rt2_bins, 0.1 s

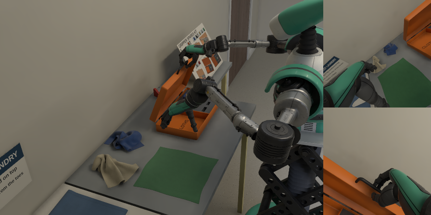R 591 -182 1085, 47 0 -88, 88 0 47, 13, tips 15 33 124, 24 61 125, 6 61 126, -10 40 66, -22 39 60. L 412 301 1062, 0 0 -100, -100 2 0, 96, tips 15 12 123, 21 -106 124, 4 -106 125, -13 -107 122, -28 -104 102. Base. Camera -57 1354 1838, 39 -76 -51, -90 -42 -6

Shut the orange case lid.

0 127 128 128 128 128 128 221 128 128 128 128 128 128 128 128 128 128 128 128 128 128 128 128 128 128 128 128 128 0 128 128 128 128 128 128 128 128 128 128 128 128 128 128 128 128 128 128
